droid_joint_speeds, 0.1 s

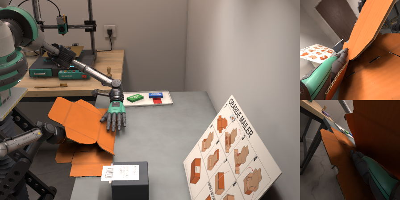R joints 19 52 -72 122 -11 -30 52, 319 -21 814, 24 24 -94, 66 67 34, 30, tips 56 104 74, 27 143 97, 4 154 101, -18 144 97, -39 122 85. L joints 37 44 -59 84 118 -52 -84, 426 76 837, 0 -40 -92, -6 91 -40, 25, tips 55 -108 66, 27 -144 97, 5 -153 102, -18 -144 97, -40 -123 85. Torso joints 330. Base. Camera 610 -1205 1571, -1 91 -41, 100 1 -1

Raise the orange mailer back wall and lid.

[0.00, 0.00, 0.00, 0.00, 0.00, 0.00, 0.00, 0.84, 0.000, 0.000, 0.000, 0.000, 0.000, 0.000, 0.000, 0.000, 0.000, 0.000, -0.008, 0.010, 0.000, 0.000, 0.000, -0.01, -0.05, 0.01, -0.10, 0.01, -0.02, -0.07, 0.66, -0.006, 0.008, 0.013, 0.000, 0.000, 0.000, 0.000, 0.000, 0.000, 0.000, 0.000, 0.000, 0.000, 0.000, 0.000, 0.000, 0.000, 0.000, 0.00]
